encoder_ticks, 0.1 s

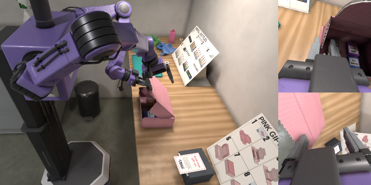R joints 135 18 49 110 -68 -61 13, 524 -55 1106, 46 0 -89, 88 -4 46, 94. L joints 101 24 39 127 -141 -106 172, 490 116 973, 92 2 -38, 4 -100 4, 26. Torso joints 845. Base. Camera 341 -711 1632, 10 74 -66, 100 -6 7
3585,2254,2609,3304,1272,1354,2199,94,3195,2320,2489,3488,445,839,4007,26,845,0,0,2048

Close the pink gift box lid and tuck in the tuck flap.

3584,2195,2619,3322,1234,1371,2257,94,3182,2363,2507,3564,463,758,4013,26,844,0,0,2048
